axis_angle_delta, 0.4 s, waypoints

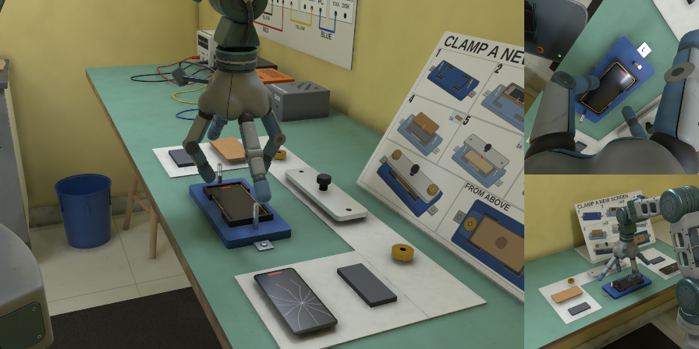R 479 -44 70, 1 3 -100, 89 -46 0, 63, tips 0 -41 157, 124 0 139, 0 41 158, -124 0 138. Base. Camera -73 -592 387, 69 61 -39, 67 -74 2

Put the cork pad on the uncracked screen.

position: 0.6 0.9 1.2; rotation: 0.70 -0.16 -0.70 2.9; gripper: 6.3; index: 0.0 0.0 0.0; middle: 0.0 0.0 0.0; ring: 0.0 0.0 0.0
